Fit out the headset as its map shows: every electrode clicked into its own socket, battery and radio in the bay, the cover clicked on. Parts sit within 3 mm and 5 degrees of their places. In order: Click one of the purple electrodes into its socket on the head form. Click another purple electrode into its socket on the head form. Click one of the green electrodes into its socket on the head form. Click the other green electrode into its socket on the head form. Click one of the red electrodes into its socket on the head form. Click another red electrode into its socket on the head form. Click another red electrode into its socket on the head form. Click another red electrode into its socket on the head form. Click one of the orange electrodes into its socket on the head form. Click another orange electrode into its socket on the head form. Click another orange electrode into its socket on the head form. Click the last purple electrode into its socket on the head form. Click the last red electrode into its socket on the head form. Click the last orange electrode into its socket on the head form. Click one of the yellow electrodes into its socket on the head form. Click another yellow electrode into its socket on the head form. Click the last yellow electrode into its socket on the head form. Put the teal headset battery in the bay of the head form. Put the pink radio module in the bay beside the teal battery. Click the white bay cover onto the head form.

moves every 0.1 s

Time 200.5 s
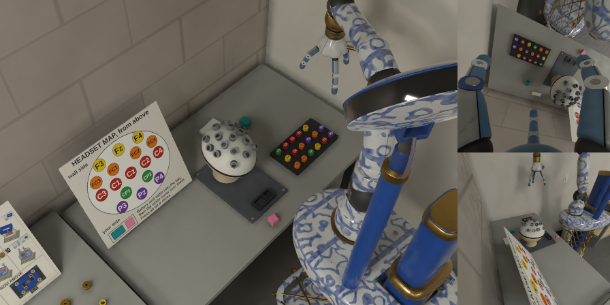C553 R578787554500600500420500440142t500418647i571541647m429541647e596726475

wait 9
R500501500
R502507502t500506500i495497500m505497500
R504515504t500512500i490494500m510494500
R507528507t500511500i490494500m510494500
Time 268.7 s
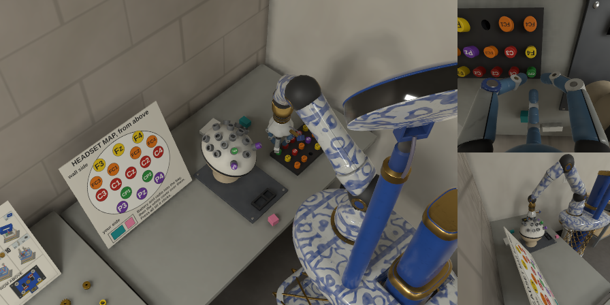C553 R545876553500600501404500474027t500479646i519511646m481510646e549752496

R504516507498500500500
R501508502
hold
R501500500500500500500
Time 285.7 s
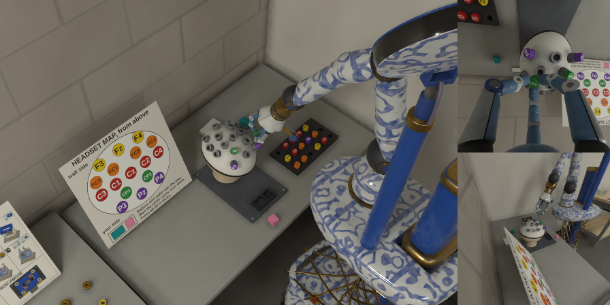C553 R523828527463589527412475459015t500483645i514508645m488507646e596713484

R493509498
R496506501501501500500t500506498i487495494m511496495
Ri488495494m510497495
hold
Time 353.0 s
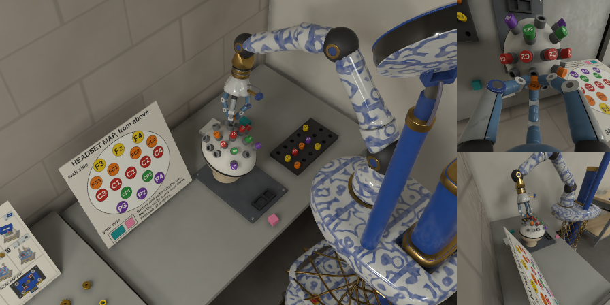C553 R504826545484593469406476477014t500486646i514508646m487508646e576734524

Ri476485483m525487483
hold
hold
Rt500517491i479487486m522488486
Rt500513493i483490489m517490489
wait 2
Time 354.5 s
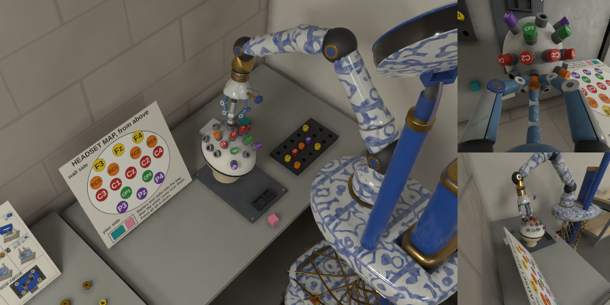C553 R503829545483593469406476477015t500485646i514508645m487508646e575735525

R500504498
R499504498
R499505498
R499505499
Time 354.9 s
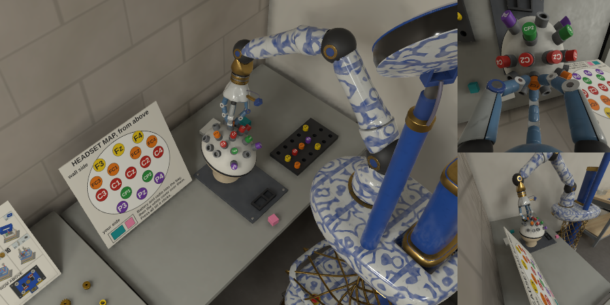C553 R503831544483593469406476477015t500485646i514508645m487508646e574736525

R500505498t500514493i481489489m518490489
R499507498t500516492i479488487m521488487
R499509497t500518490i477486484m523487484
R499510497t500519489i475486483m524486483
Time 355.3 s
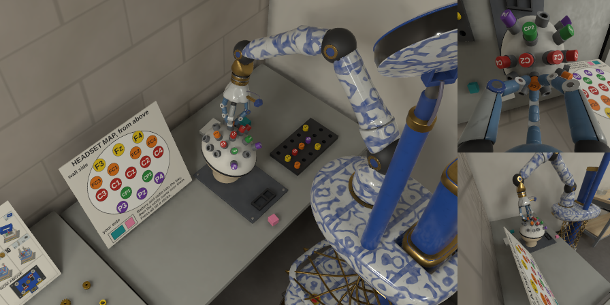C553 R503832544483593469406475478014t500486645i514508645m487508645e574736525

R499500500t500519489i476486484
hold
hold
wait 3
R500499500
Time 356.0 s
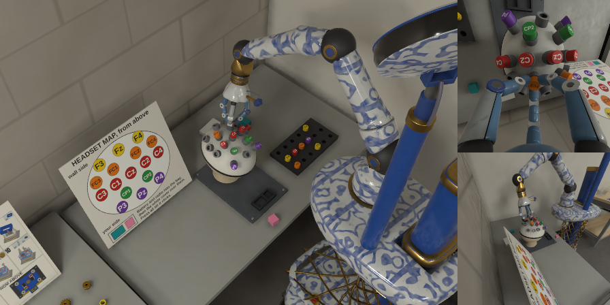C553 R503832544484594469406476477014t500486645i514508645m487508645e574736525

R501498500
hold
hold
R500498500500501500500t500510495i487493493m513492493
Rt500499500i499500500m501500500
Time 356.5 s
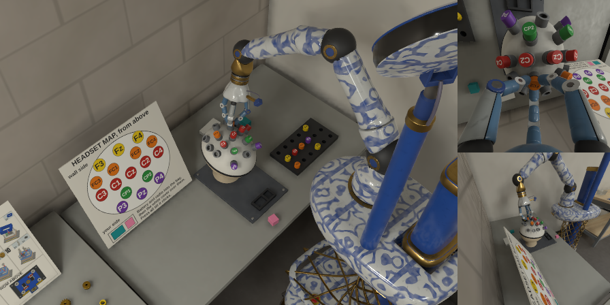C553 R503832544483594469406476478014t500486645i514508645m487508645e574736525

R500498500500501500500i501500500m499500500
R501498501499502499500t500499500i501501500m499501500
R502493502t500499499i501501499m499501499
R503488504t500499499i501501499m499501499
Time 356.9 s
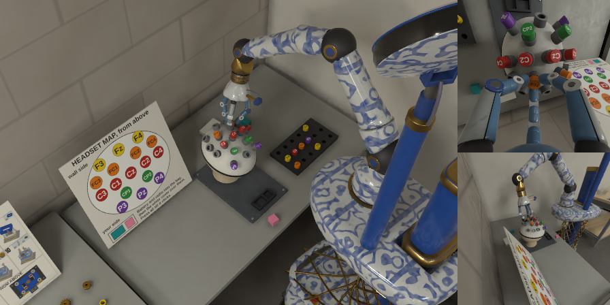C553 R503830544484593468405477480020t500483646i516509646m485509646e574736525

R510486506502501499500
R519488507503502498500t500497501i501501501m498501501
R532498505504504497500t500497501i501501501m498501501
R542510503505506496500t500497501i502501501m498501501
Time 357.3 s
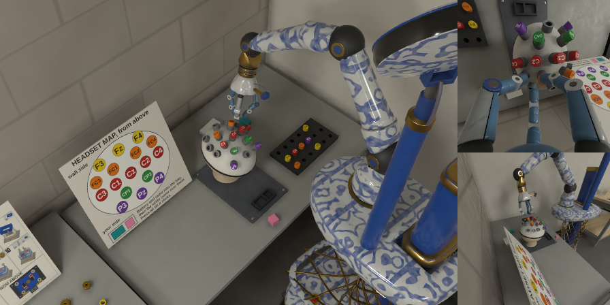C553 R512826547485595473404480483024t500481646i517510646m483510646e580730521

R544521500506507496500
R542528497506506495500
R539533495505506495500m499500500
R537536494505506495500t500499500
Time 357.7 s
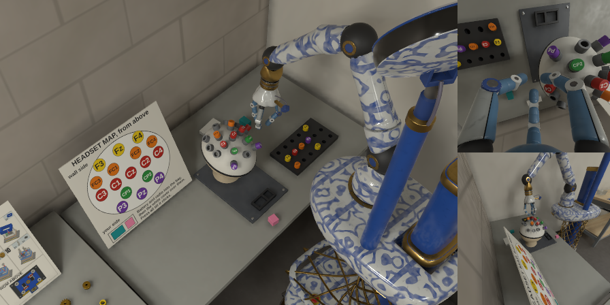C553 R528836546488598481402486490026t500479646i518511646m482511646e585726517

R535537492506506495500
R533538491506505496500
R533539491505505496500
R533539492505505496500
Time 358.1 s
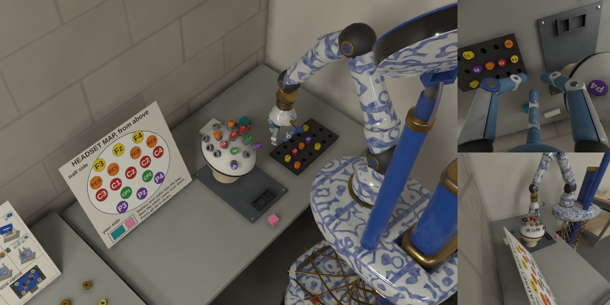C553 R545856542493599491400493499027t500478646i519511646m482511646e584727518

R533538492505505496500
R532537491505505496500
R528533494505505496500
R522528496504504497500
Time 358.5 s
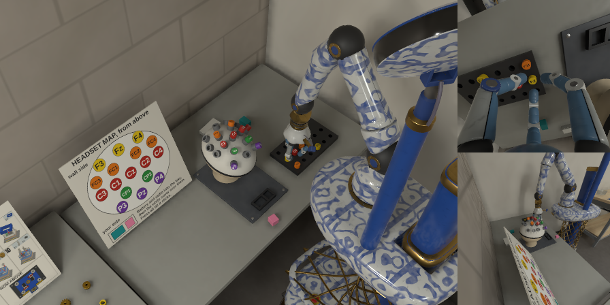C553 R559872539498600498400498506027t500478646i519511646m481511646e577733523

R513521497
R506513499501501499500
R502506500
hold
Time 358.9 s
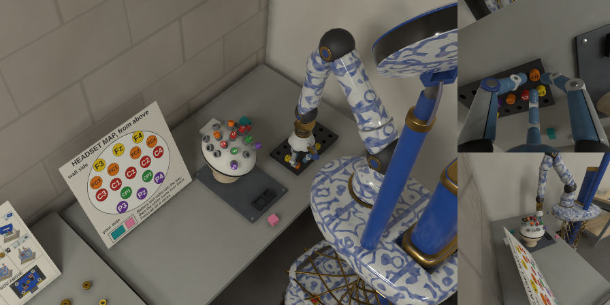C553 R562879539500600500400500508027t500478646i519511646m481511646e574737526

hold
hold
hold
R499506499
R499513499501500500500
